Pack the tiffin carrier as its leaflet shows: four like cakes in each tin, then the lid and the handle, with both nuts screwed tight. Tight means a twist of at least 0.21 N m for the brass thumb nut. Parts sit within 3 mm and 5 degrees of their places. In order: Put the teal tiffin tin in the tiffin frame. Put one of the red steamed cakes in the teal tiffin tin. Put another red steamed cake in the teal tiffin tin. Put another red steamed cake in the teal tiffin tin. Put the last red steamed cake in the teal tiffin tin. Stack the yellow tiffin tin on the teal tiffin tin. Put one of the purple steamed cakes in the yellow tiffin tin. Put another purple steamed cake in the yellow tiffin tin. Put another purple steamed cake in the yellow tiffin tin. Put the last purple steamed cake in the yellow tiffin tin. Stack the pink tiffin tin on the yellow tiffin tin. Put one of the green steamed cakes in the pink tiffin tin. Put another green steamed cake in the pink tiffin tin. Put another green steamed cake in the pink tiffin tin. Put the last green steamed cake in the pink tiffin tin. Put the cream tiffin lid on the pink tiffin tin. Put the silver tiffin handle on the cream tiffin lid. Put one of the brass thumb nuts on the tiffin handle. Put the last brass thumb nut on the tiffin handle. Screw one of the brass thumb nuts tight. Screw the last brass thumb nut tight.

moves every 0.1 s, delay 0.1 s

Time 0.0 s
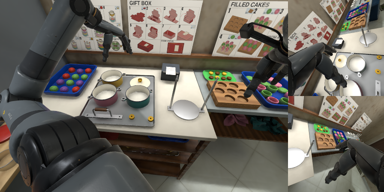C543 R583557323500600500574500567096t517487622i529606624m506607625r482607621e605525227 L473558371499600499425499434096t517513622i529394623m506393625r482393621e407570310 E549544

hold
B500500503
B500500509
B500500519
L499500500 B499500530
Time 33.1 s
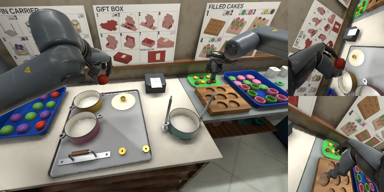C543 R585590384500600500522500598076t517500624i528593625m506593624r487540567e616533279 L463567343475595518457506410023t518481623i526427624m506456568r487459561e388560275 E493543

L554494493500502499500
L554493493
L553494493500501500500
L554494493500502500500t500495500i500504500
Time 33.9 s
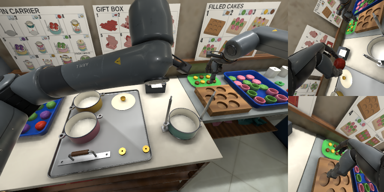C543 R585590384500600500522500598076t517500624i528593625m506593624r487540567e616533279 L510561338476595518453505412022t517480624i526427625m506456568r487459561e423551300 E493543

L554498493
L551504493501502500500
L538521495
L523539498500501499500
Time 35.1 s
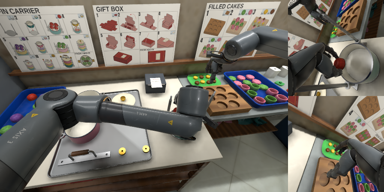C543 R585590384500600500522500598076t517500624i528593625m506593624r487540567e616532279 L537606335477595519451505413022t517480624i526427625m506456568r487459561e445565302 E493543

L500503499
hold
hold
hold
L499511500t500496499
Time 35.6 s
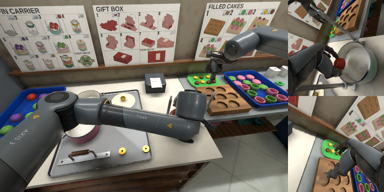C543 R585590384500600500522500598076t517500624i528593625m506593624r487540567e616532279 L537607335477595519451506413022t517480624i526427625m506456568r487459561e444565302 E493543

L499522500499500499500
L499525500
L499523500
L500516500e501504499
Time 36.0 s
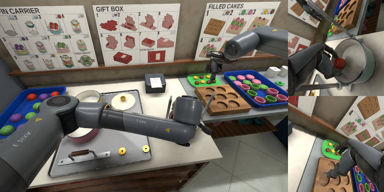C543 R585590384500600500522500598076t517500624i528593625m506593624r487540567e616532279 L537615335478596518451505413022t517480623i526427625m506456568r487459561e444569301 E493543

L500510499e501501500
L500504499
hold
hold
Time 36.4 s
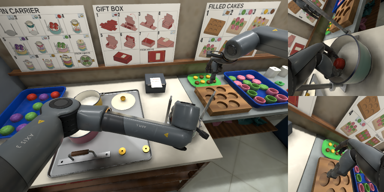C543 R585590384500600500522500598076t517500624i528593625m506593624r487540567e616532279 L537620335478596518451505413022t516480623i526427625m506456568r487459561e444570301 E493543

L500500500
Lt500497500i500503500
L500500500t500499500i500501500
Lt500501500i500499500
Lt500501500i500499500
Lt500502500i500498500
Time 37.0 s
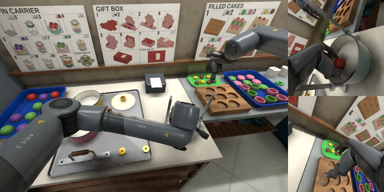C543 R585590384500600500522500598076t517500624i528593625m506593624r487540567e616532279 L537620335478596518451505413024t516481623i526426625m506456568r487459561e444570301 E493543

Lt500503500i500498500
Lt500504500i500496500
hold
Lm500500503r500500503
Lt501501500m500500505r500501504
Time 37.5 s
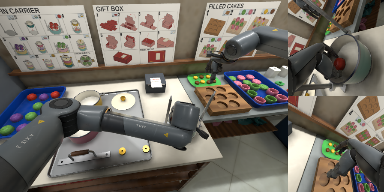C543 R585590384500600500522500598076t517500624i528593625m506593624r487540567e616532279 L537620335478596518451505413030t516485623i526422625m506456568r487459561e444570301 E493543

Lm500500505r500501505
Lm500500504r500500503
hold
Lr500500501
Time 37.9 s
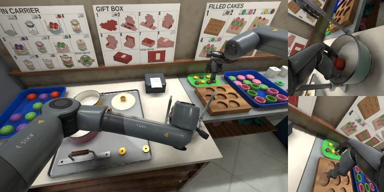C543 R585590384500600500522500598076t517500624i528593625m506593624r487540567e616532279 L537620335478596518451505413031t517486623i526421625m506456574r487460566e444570301 E493543

hold
L500496500
L500479500
L499460500500499500500
L499449499499493499500e505481504
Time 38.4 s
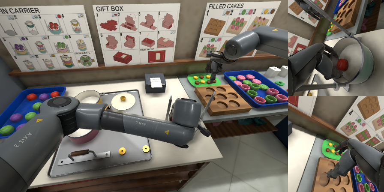C543 R585590384500600500522500598076t517500624i528593625m506593624r487540567e616532279 L537614335478596518451505413031t517486623i526421625m506456575r487460567e444569301 E493543

L500445500498486497500e512478504
L501445500498483496500e514467505
L500446500499482496500e512458504
Re499498500 L499445500499482496500e512454502
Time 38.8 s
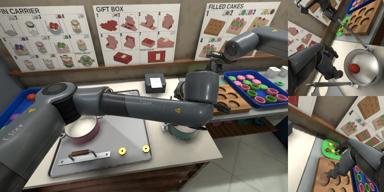C543 R585590384500600500522500598076t517500624i528593625m506593624r487540567e616532279 L537591335480597512470505405031t517486623i526421625m506456575r487460567e447559303 E493543

L500446500498483496500e512450498
L500445500498483496500e511446494
L499446500498483496500e509443489
L494451501499483496500e505444485
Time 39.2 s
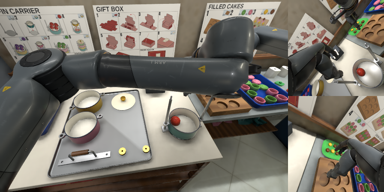C543 R585590384500600500522500598076t517500624i528593625m506593624r487540567e616532279 L537567335484599505497504400031t517486623i526421625m506456575r487460567e452537303 E493543

L487458503499483496500e498449483
L471473508500484496500e482459484
L456488513500486496500e467468485
L449499515500488497500e460484490
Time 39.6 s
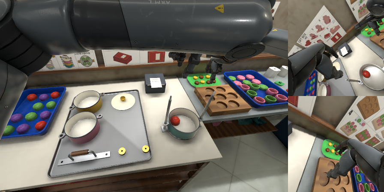C543 R585590384500600500522500598076t517500624i528593625m506593624r487540567e615532279 L525552338490600500524503403031t517486623i526421625m506456575r487460567e446512294 E493543

L447505515501489497500e459498496
L447508515501489498500e459505497
L448508514501489498500e461507495
L449508514501489498500e463507492
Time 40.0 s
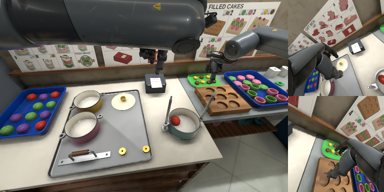C543 R585590384500600500522500598076t517500624i528593625m506593624r487540567e616532279 L505554344494600500538503408031t517486623i526421625m506456575r487460567e432512292 E493543

L448507514501489498500
L448507514500489498500
L447508515500489497500
L448508515501489497500
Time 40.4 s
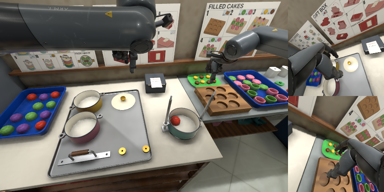C543 R585590384500600500522500598076t517500624i528593625m506593624r487540567e616532279 L479558350499600501555501416031t517486623i526421625m506456575r487460567e412517287 E493543

L448508514501489498500e472506484
L449510513501489498500e475506484
L449512513501489498500e477508485
L450516514501489498500
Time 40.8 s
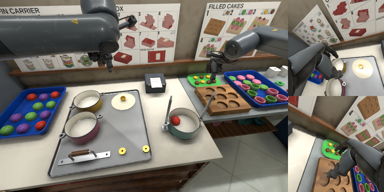C543 R585590384500600500522500598076t517500624i528593625m506593624r487540567e616532279 L459562355502600502567500426031t517486623i526421625m506456575r487460567e403519282 E493543

L451518514502490498500
L452521513502490499500
L453523512502490499500
L455525512503490499500
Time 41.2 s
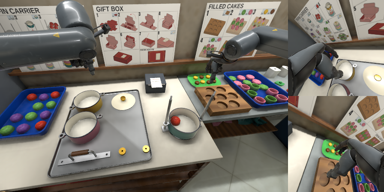C543 R585590384500600500522500598076t517500624i528593625m506593624r487540567e616532279 L438570361504600505578500437031t517486623i526421625m506456575r487460567e394525276 E493543

L455526512503490499500
L455526512502491499500
L454526513502491499500
L455526512503490499500
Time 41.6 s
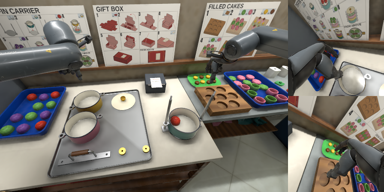C543 R585590384500600500522500598076t517500624i528593625m506593624r487540567e616532279 L418582367505600508586500449031t517486623i526421625m506456575r487460567e389531272 E493543

L455527512503490498500
L454527512502490498500
L455526512502491499500e499509502
L455526512503491499500
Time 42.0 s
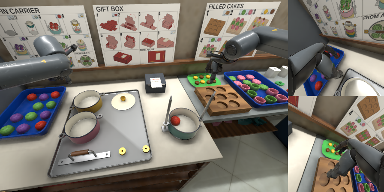C543 R585590384500600500522500598076t517500624i528593625m506593624r487540567e616532279 L398593372506599512593499462031t517486623i526421625m506456575r487460567e386537270 E493543

L455526512503490499500
L455527512503490499500
L456528512503491499500
L462531511502492499500
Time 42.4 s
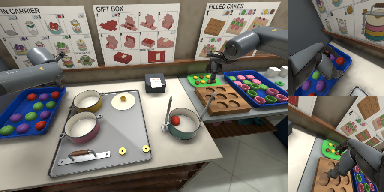C543 R585590384500600500522500598076t517500624i528593625m506593624r487540567e616532279 L378605377506598517597498476031t517486623i526421625m506456575r487460567e387542272 E493543

L469532509502493499500e508516512
L483520505
L495506502
hold
